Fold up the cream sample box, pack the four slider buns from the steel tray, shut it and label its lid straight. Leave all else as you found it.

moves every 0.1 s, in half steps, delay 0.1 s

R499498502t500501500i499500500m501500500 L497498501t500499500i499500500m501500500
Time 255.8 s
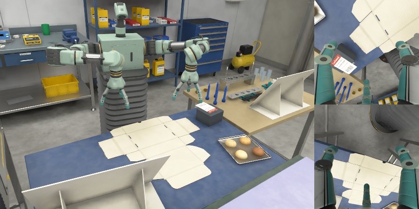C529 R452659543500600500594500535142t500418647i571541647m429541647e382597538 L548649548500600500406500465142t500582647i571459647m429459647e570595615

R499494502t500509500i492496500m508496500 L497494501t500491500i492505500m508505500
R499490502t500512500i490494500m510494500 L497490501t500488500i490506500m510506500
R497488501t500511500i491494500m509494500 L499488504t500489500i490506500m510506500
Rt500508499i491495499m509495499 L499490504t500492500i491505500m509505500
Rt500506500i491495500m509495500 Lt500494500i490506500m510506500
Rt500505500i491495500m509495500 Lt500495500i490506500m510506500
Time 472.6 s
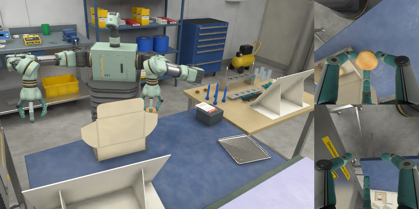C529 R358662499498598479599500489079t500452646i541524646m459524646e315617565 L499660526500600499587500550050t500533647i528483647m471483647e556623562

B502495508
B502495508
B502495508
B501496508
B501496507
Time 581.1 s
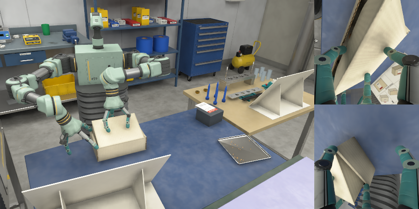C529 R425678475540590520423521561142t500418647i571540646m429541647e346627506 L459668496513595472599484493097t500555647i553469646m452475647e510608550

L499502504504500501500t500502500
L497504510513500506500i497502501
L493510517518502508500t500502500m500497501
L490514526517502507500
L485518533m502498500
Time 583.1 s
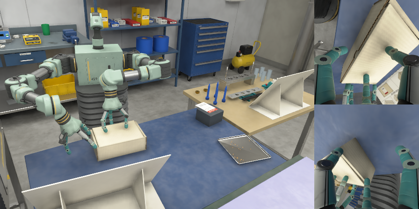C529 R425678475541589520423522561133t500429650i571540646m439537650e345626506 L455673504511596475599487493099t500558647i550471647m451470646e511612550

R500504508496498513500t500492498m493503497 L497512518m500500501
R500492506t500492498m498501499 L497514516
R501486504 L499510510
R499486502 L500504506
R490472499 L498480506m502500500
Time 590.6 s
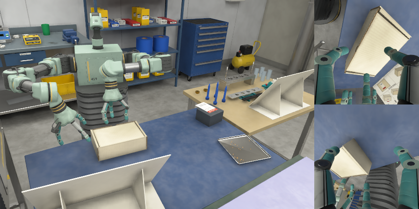C529 R420665472531594514426515566135t500425647i565538647m435538647e346615507 L457663507511596476599486493091t500553647i547473647m454473647e513605553

R568468502488568546500t500506499i491495499m509495499 L596498501t500494500i490506500m510506500
R563470501486566544500t500505500i490494500m510495500 L589498498t500489500i490506500m511506500
R544478501488550532500t500506500i489494500m510494500 L563498499t500488500i491505500m506503500
R525486501t500507500i489494500m511494500 Lt500494500i495503500m505503500
Rt500508500i489494500m510494500 Lt500498499i498501499m502501499
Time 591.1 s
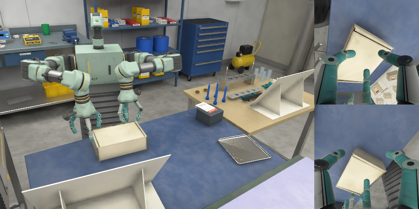C529 R433659472503600498461503592100t500438647i548528646m451528647e370602508 L476663507511596476599487493056t500536647i531482647m468482647e526606562

Rt500508500i489494500m510494500 L499496502t500493498i492505497m510506497
R497498501500500500500t500508500i490494500m510494500 Lt500499500i499501500m501501500
Rt500509500i490494500m510494500 Lt500494499i492504498m507504498
Rt500509500i490494500m510494500 Lt500501501i502499501m497498501
Rt500512500i490494500m510494500 B498497504
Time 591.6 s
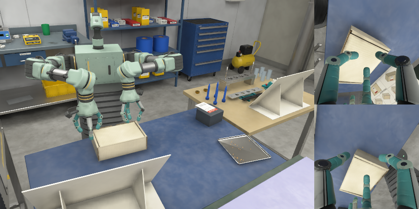C529 R433659471501600497464503593069t500450647i533519647m466520647e371602508 L476663507511596476599487493044t500531646i525485645m475486645e527606562

Rt500512500i490494500m511494500 Li504498501 B494488514
R496496505t500512500i490494500m511494500 B490479524
Rt500512500i490494500m511494500 B489479524
Rt500512500i496497500m505497500 L489494503501502498500 B494488513
Rt500512500i496497500m505497500
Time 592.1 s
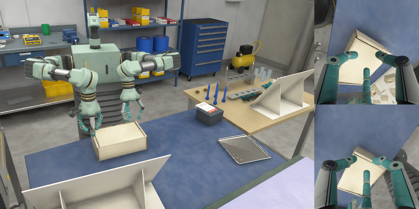C529 R433658475502600497458504591034t500469647i519511647m481511647e369602507 L474663512513596476599486499049t500533647i528484646m472484646e521605570

Rt500509500i499500500m501499500
Rt500506498i489494496m511493496
Rt500503500i498499500m501499500
Rt500506497i492496496m508495496
Rt500514494i485491491m515491490
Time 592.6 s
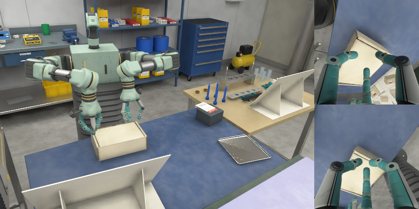C529 R435659474501600497458503591016t500480646i512507645m487507645e370602507 L476664512512596477599487498049t500533647i528484646m472484646e522605570

Rt500501500i501500500m500501500
Rt500503499i496498498m504498498
Rt500493504i509506505m491507505
Rt500496503
hold
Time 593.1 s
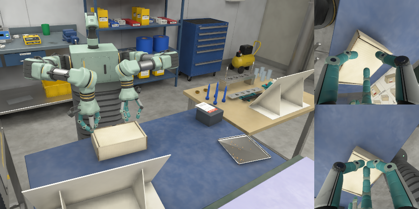C529 R434659474501600497458503591010t500485645i510505644m490506644e369602507 L475663512513596477599487498049t500533647i528484646m472484646e521605570

hold
hold
Ri501501500
hold
hold
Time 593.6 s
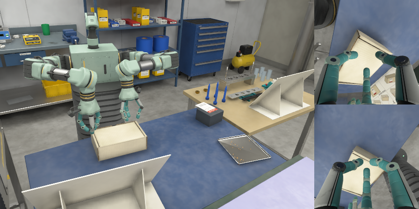C529 R434659474501600497458503591020t500482647i515509647m485509646e369602507 L475663512513596477599486498049t500533647i528484646m472484646e521605570

hold
hold
hold
hold
hold
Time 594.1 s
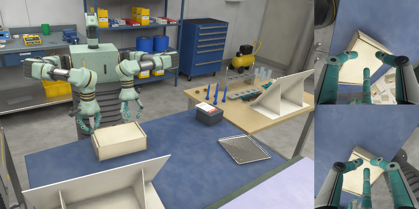C529 R434659474501600497458503591020t500482647i516509646m485509646e369602507 L475663512513596477599486498049t500533647i528484646m472484646e521605570

hold
hold
hold
hold
hold
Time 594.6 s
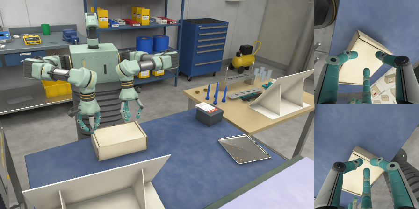C529 R434659474501600497458503591020t500482647i516509646m485509646e369602507 L475663512513596477599486498049t500533647i528484646m472484646e521605570

hold
hold
hold
hold
hold
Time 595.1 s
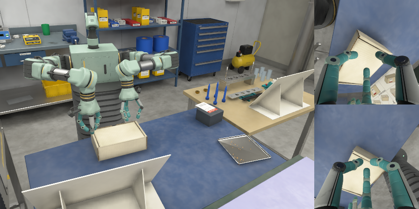C529 R434659474501600497458503591020t500482647i516509646m485509646e369602507 L475663512513596477599486498049t500533647i528484646m472484646e521605570

hold
hold
hold
hold
hold
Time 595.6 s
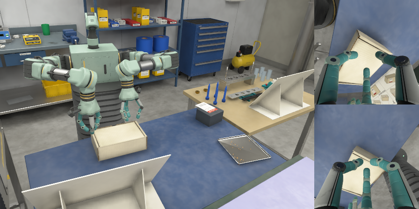C529 R434659474501600497458503591020t500482647i516509646m485509646e369602507 L475663512513596477599486498049t500533647i528484646m472484646e521605570

hold
hold
hold
hold
hold
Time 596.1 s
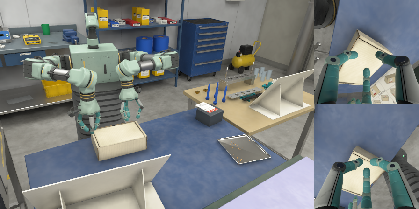C529 R434659474501600497458503591020t500482647i516509646m485509646e369602507 L475663512513596477599486498049t500533647i528484646m472484646e521605570

hold
hold
hold
hold
hold
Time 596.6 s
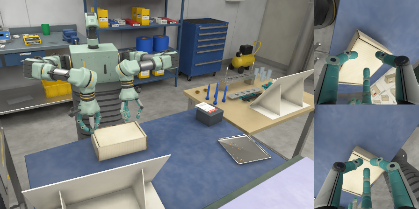C529 R434659474501600497458503591020t500482647i516509646m485509646e369602507 L475663512513596477599486498049t500533647i528484646m472484646e521605570

hold
hold
hold
hold
hold
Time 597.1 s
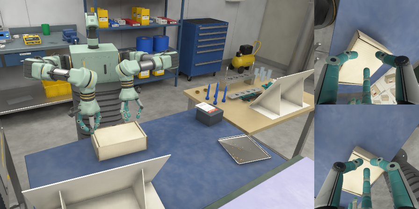C529 R434659474501600497458503591020t500482647i516509646m485509646e369602507 L475663512513596477599486498049t500533647i528484646m472484646e521605570

hold
hold
hold
hold
hold
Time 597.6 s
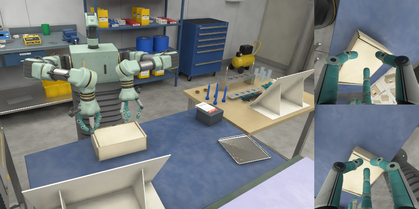C529 R434659474501600497458503591020t500482647i516509646m485509646e369602507 L475663512513596477599486498049t500533647i528484646m472484646e521605570

hold
hold
hold
hold
hold
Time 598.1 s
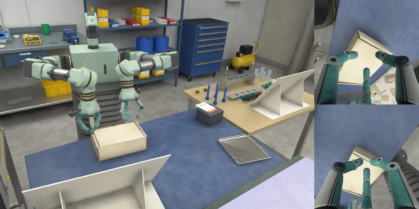C529 R434659474501600497458503591020t500482647i516509646m485509646e369602507 L475663512513596477599486498049t500533647i528484646m472484646e521605570

R499496504e508506502 L499496502e496506499
Re509512505 Le496510501
Re513516506 Le496514501
Re514520509 Le493516502
Re514520509 Le493518502
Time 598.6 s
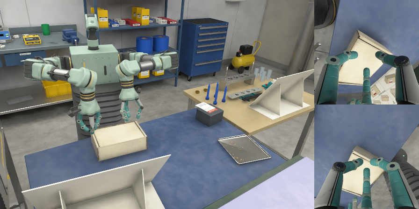C529 R434659474501600497458503591020t500482647i516509646m485509646e370604507 L475663512513596477599487498049t500533647i528484646m472484646e521607571

R497498501e514520509 Le493518502
R497498501e513516506 L499498502
hold
L497498501
hold
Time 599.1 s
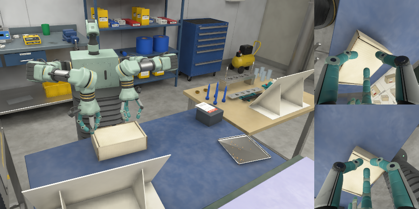C529 R434659474501600497458503591020t500482647i516509646m485509646e371606509 L475663512513596477599487498049t500533647i528484646m472484646e520609571

hold
hold
hold
hold
L540492521499506491500
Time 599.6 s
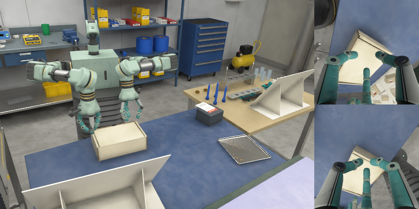C529 R434659474501600497458503591020t500482647i516509646m485509646e371606509 L475663512513596477599487498049t500533647i528484646m472484646e520609571

L580488540497514484500
L612482556494518477500
L623482561495522475500
L627480563494522473500
L627480563494522473500
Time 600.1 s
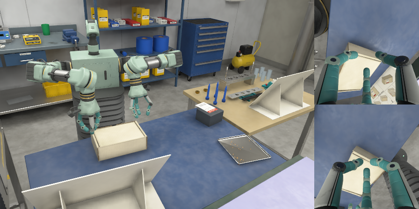C529 R434659474501600497458503591020t500482647i516509646m485509646e371606509 L489661518520594473597477490049t500533647i528484646m472483646e529607582

L625482562496522474500
L625482562496520474500
L622482567496520474500
L618484572494522471500
L610486585494522471500
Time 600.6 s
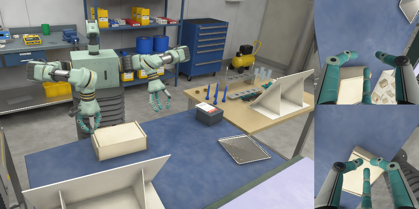C529 R434659474501600497458503591020t500482647i516509646m485509646e371606509 L516658530532588465588459477049t500533647i528484646m472483646e541607605

L605488593494524471500
L601488601494524471500
L600488602494524471500
L600488602492522470500
R496498501 L600490602492522470500
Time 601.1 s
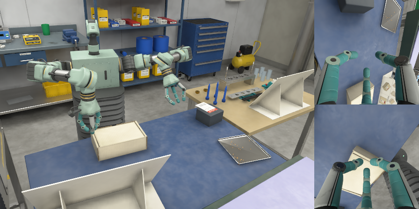C529 R434659474501600497458503591020t500482647i516509646m485509646e371606509 L538655548542579455574442466049t500533647i528484646m472483646e548616635

L598496604493522469500
L593504606495522469500
L585520610494522471500e453640638
L576536612496522472500e437648629
L562548609496522474500
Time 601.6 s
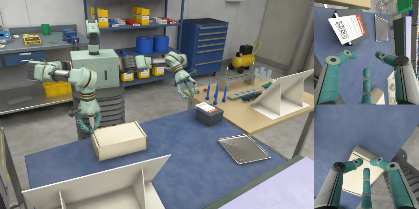C529 R434659474501600497458503591020t500482647i516509646m485509646e371606509 L560656571549567444553426458049t500533647i528484646m472483646e542645671

L548556601495520475500
L530562578496514480500
L517570553496510486500
L504574528e449562535
L495574511e462550520
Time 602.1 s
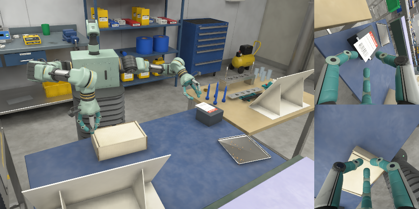C529 R434659474501600497458503591020t500482647i516509646m485509646e371606509 L568667586551558436537419455049t500533647i528484646m472483646e529664686

R497498501 L492552504
L494528500
hold
hold
hold
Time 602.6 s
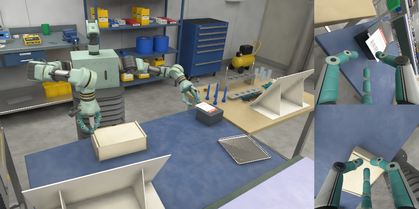C529 R434659474501600497458503591020t500482647i516509646m485509646e371606509 L568677587551557435536418455049t500533647i528484646m472483646e523671689

hold
hold
hold
R496498501 L496496501
L494496500
